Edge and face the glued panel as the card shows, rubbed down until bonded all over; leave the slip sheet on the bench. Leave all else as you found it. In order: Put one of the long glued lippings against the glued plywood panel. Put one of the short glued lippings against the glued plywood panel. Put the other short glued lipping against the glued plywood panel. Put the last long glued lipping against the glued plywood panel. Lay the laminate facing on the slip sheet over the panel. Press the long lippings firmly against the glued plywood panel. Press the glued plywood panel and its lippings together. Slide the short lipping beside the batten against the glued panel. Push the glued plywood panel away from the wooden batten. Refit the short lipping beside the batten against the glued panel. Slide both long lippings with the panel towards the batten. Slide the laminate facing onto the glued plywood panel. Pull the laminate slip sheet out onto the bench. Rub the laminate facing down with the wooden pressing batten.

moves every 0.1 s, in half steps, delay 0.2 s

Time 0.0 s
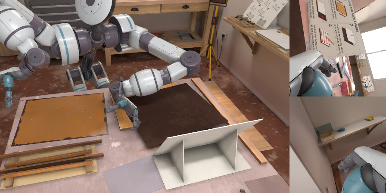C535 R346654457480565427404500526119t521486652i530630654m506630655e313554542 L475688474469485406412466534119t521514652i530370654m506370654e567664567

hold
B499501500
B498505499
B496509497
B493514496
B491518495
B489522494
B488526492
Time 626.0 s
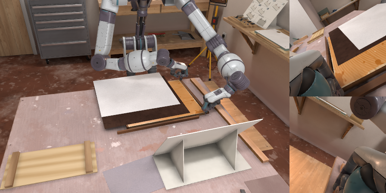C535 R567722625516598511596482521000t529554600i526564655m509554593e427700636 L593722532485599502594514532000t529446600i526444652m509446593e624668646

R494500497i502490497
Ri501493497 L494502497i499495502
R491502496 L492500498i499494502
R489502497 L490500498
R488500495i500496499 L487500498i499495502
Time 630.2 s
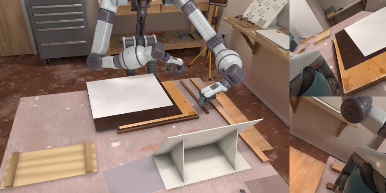C535 R558710617515599506598485510000t529554600i526560654m509554593e421697633 L585711528484599501588513545000t530446600i526440654m509446593e624668646

R484496427488546507500 L490496473503450501500
R485498429486546508500 L490498473503452501500
R488498434486542508500 L490498476503456501500
R492498450489530506500 L492498481503466501500e499506512
R495500469493520504500 L495500487500478500500
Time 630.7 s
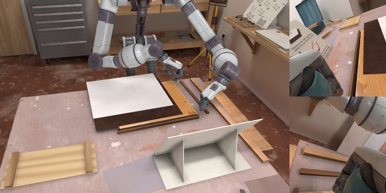C535 R554708596508599491594489469000t529554600i526560654m509554593e424700639 L582710521483598499558511581000t530446600i526440654m509446593e623672651

R497500486
R498502496 L497502499500496500500
hold
hold
hold
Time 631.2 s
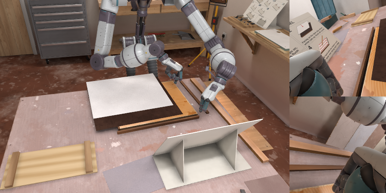C535 R553708593506599489593490464000t529554600i526560654m509554593e425701640 L582709519483598499552510585000t530446600i526440654m509446593e623672651

hold
B497502500
B490508500
B480515500
B471522500
B464528500
B460531500
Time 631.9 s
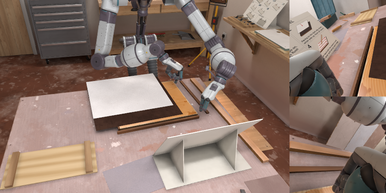C535 R557709601507599489593490464000t529554600i526560654m509554593e429701649 L585710527483598499552510585000t530446600i526440654m509446593e627672660

B460531500
B463529500
B469524500
B477518500
B488510500
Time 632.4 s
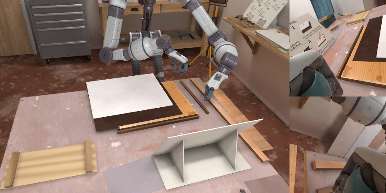C535 R568708626506599488593490464000t529554600i526560654m509554593e440701673 L597709552482598498552511585000t530446600i526440654m509446593e638672684

hold
hold
hold
hold
hold
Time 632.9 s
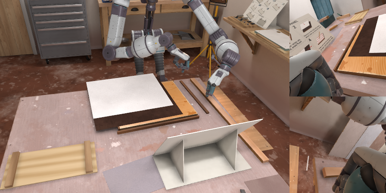C535 R569709628506599489593490464000t529554600i526560654m509554593e441701676 L598710554483598499552510585000t530446600i526440654m509446593e639672687

L502498504
hold
hold
hold
hold
